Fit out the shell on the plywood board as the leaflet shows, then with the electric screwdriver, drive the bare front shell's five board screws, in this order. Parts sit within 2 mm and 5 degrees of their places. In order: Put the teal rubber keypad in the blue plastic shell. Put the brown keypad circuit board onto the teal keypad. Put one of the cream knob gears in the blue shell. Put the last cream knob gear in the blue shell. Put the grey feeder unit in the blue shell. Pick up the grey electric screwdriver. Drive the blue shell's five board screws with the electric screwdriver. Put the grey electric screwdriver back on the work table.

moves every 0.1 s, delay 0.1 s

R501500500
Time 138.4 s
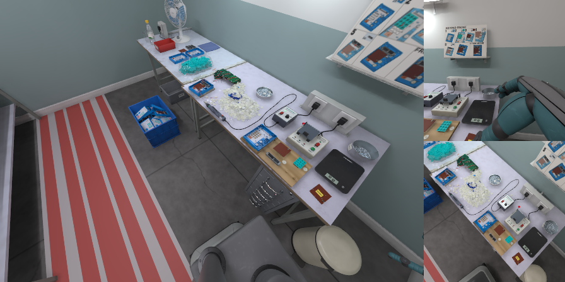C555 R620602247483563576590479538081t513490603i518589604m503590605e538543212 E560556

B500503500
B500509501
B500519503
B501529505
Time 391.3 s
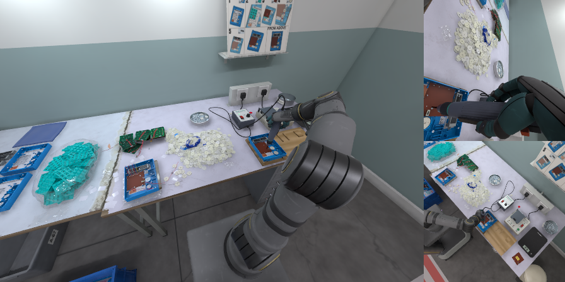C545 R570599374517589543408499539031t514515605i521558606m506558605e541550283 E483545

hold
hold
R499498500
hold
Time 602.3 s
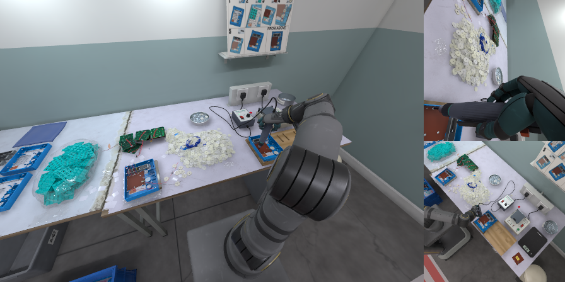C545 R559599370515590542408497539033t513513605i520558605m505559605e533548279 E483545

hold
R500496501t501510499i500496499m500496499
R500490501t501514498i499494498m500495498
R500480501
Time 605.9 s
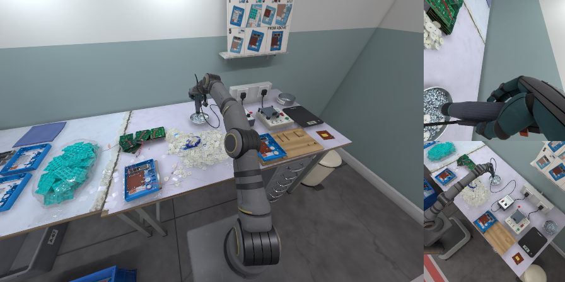C545 R479599433512582556408487538032t513514605i520559605m505559605e522577325 E483545

R499503501
hold
hold
hold
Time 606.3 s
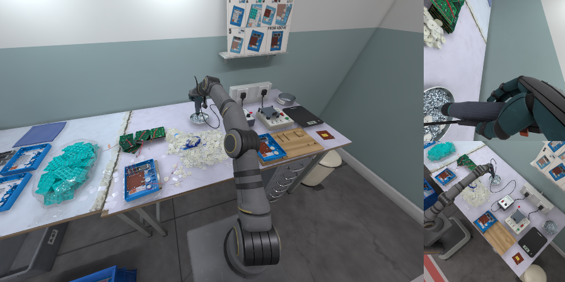C545 R479601434512582556408487538032t513514605i520559605m505559605e521578326 E483545

hold
hold
R501497499
hold
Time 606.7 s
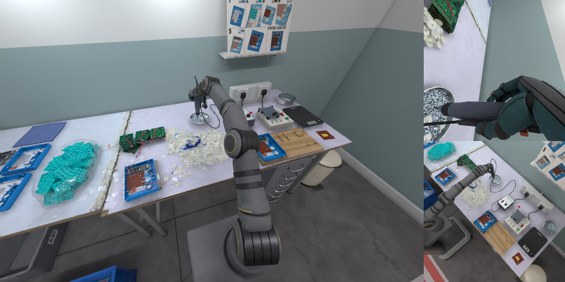C545 R479601434512582556408487538032t513514605i520559605m505559605e521578326 E483545

hold
hold
hold
hold
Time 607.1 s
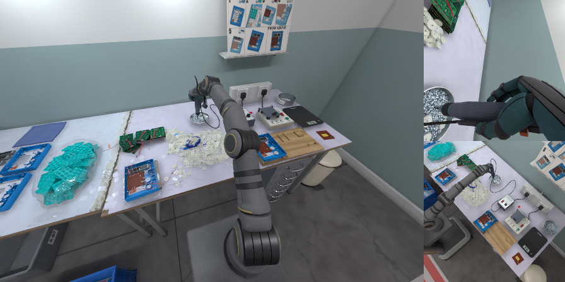C545 R479601434512582556408487538032t513514605i520559605m505559605e522578326 E483545

hold
hold
hold
hold
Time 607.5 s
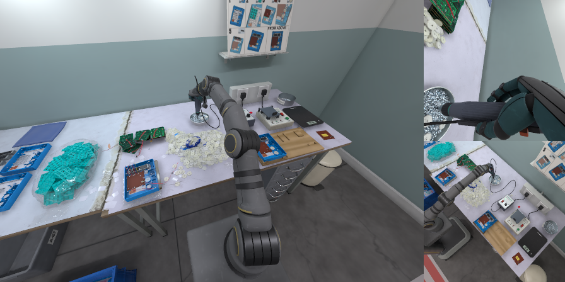C545 R479601434512582556408487538032t513514605i520559605m505559605e522578326 E483545

hold
hold
hold
hold
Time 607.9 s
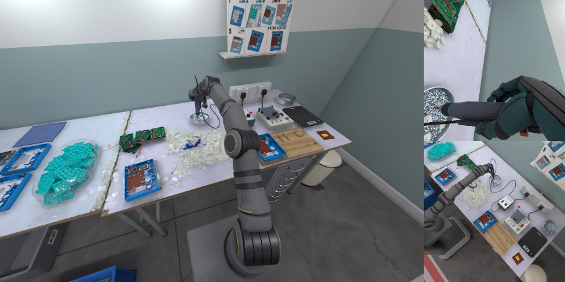C545 R479601434512582556408487538032t513514605i520559605m505559605e522578326 E483545

hold
hold
hold
hold
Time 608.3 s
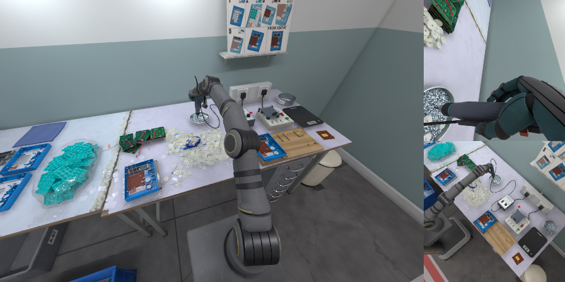C545 R479601434512582556408487538032t513514605i520559605m505559605e522578326 E483545

hold
hold
hold
hold
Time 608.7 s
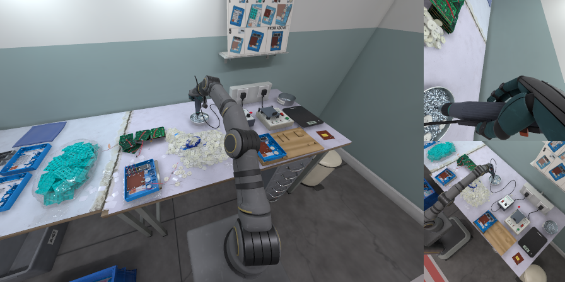C545 R479601434512582556408487538032t513514605i520559605m505559605e522578326 E483545

hold
hold
hold
hold
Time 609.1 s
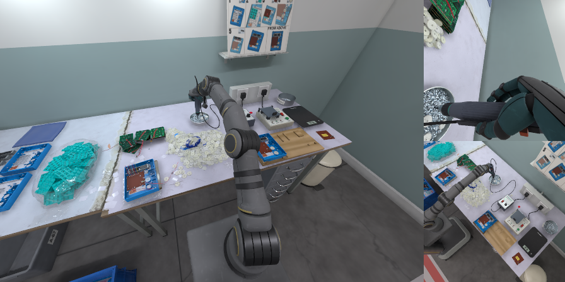C545 R479601434512582556408487538032t513514605i520559605m505559605e522578326 E483545

hold
hold
hold
hold
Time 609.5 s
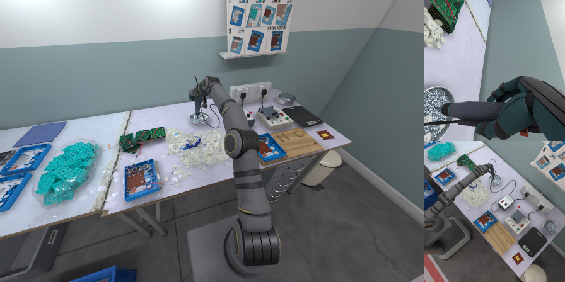C545 R479601434512582556408487538032t513514605i520559605m505559605e522578326 E483545

hold
hold
hold
hold
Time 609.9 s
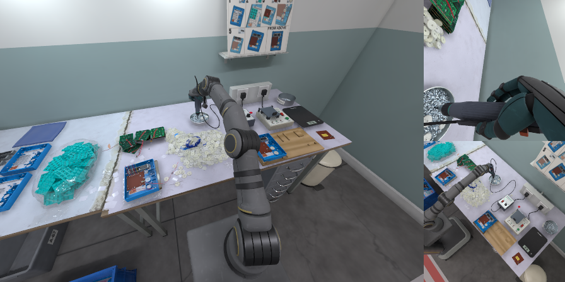C545 R479601434512582556408487538032t513514605i520559605m505559605e522578326 E483545

hold
hold
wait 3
R502488496t500518497i499492499m500491497
R505478492t500521495i499491498m499490496
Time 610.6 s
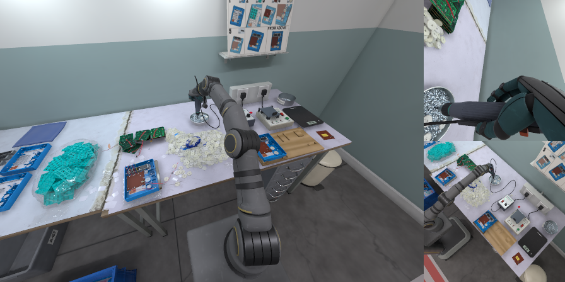C545 R479601434512582556408487538032t513514605i520559605m505559605e522578326 E483545

R509469486t500521495i499490498
R514468481
R521466474m500489496
R528465467
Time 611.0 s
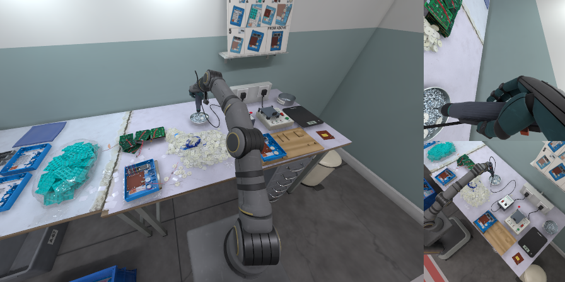C545 R481593430512582557408487538030t512515605i521558606m504558605e523573322 E483545

R536469462499500499500
R544476461498500499500
R550486462496500499500
R555493463496500499500
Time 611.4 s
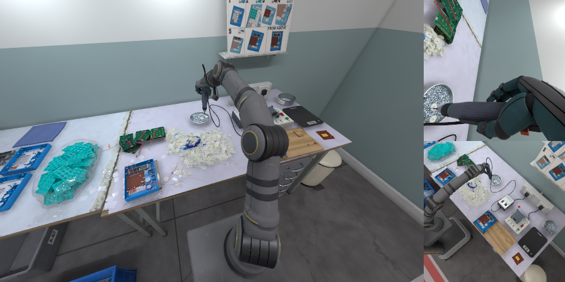C545 R492582418512582556408488538030t512515605i521558606m505558605e531560310 E483545

R557497464495500498500
R558499464495500498500
R558499465495500498500
R558499465495500499500
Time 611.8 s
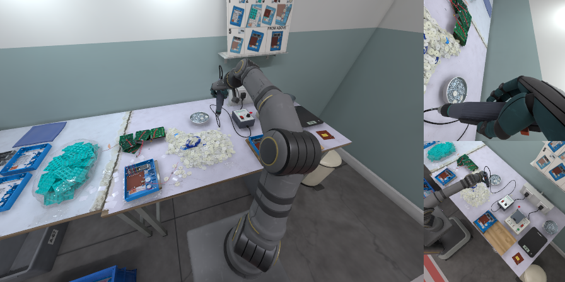C545 R511581405514584552408491539030t512515605i521558606m505558605e536553296 E483545

R558499465495500499500
R558499465495500499500
R558499465495500498500
R557500465495500498500
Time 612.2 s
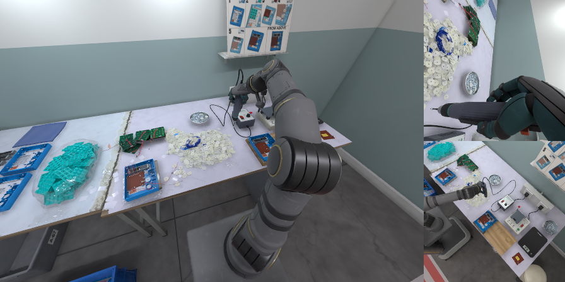C545 R531581393515586548408494539030t512515605i521558606m505558605e536550286 E483545

R555503466495500498500
R551508470495500499500t502520496
R539517477
R526525485497500500500
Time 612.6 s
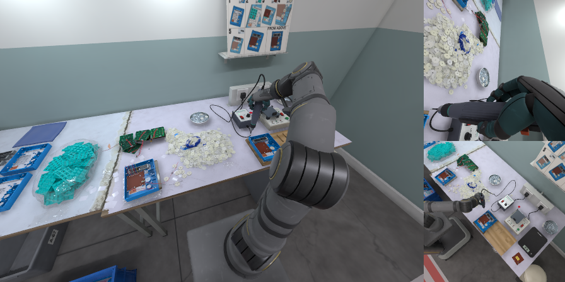C545 R550582381517588544408498539030t512515605i521558606m505558605e535549282 E483545

R512526493
R505523497
R501518499
R500514500
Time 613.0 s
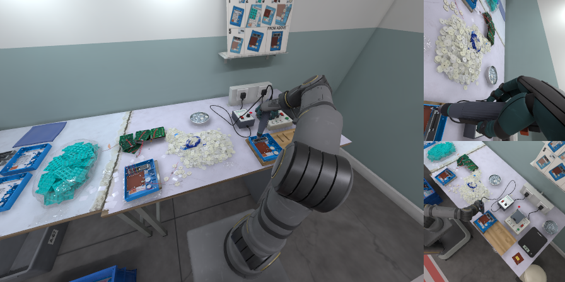C545 R556591377517589541408499539030t513515605i521558606m505558605e536549282 E483545

R500509500
hold
R500500500
hold
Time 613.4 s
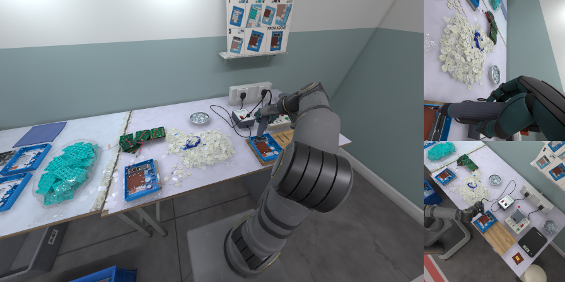C545 R556595377517590541408499539030t513515605i521558606m505558605e536549282 E483545

hold
hold
hold
R499499501
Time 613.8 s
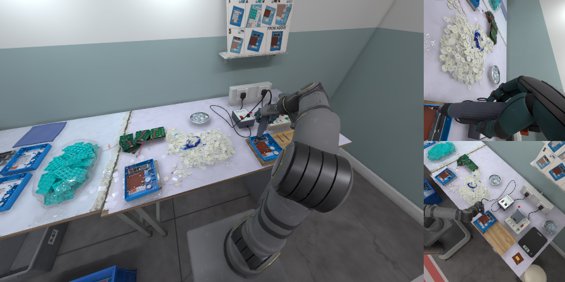C545 R556595377517590541408499539030t513515605i521558606m505558605e536549282 E483545

hold
hold
hold
hold
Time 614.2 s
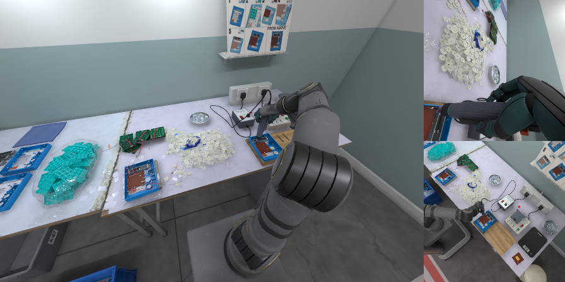C545 R556595377517590541408499539030t513515605i521558606m505558605e536549282 E483545

hold
hold
hold
hold
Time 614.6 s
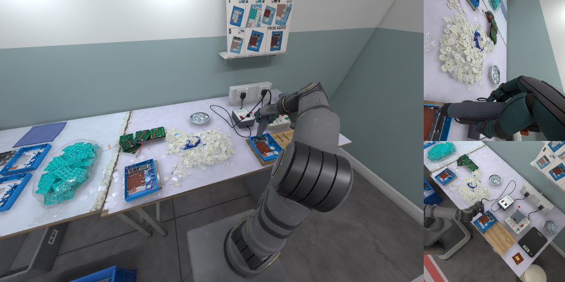C545 R556595377517590541408499539030t513515605i521558606m505558605e536549282 E483545

hold
hold
hold
hold
